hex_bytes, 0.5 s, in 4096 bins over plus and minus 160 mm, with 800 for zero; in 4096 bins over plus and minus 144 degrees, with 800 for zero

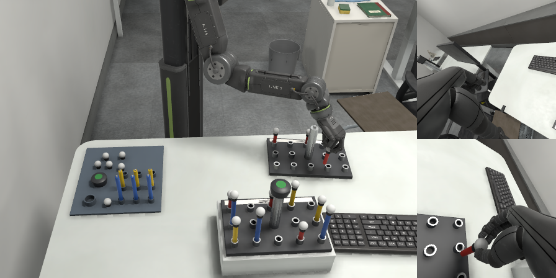R 386 848 972, -4 100 4, 74 6 -67, 13, tips 13 27 104, 20 53 105, 6 53 105, -9 36 47, -19 35 43. L 465 344 1148, 0 100 0, -89 0 46, 81, tips 13 10 103, 18 -89 104, 3 -90 105, -11 -90 102, -24 -88 86. Base. Camera 957, 0 64 76, 100 -1 0

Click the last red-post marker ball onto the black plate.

80F80D8057FE7FC7FCFFF8008008008008008008008008008008008008008008007FF8067FD800800800000800800800800800800800800800800800800800800800800800800
